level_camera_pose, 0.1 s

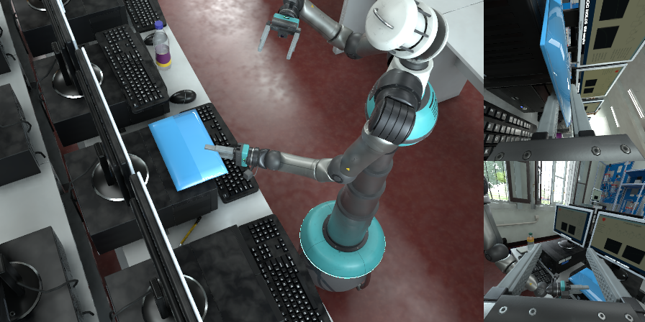R 133 1133 1180, -30 7 -95, -95 -3 30, 80. L -73 1457 1034, -98 1 18, -1 -100 0, 16. Camera 2374, 2 83 56, 100 -3 0
R533783545470507405405497530080 L482864509402501518499400500016

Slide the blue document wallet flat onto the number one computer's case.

L483860507402500518500400500000
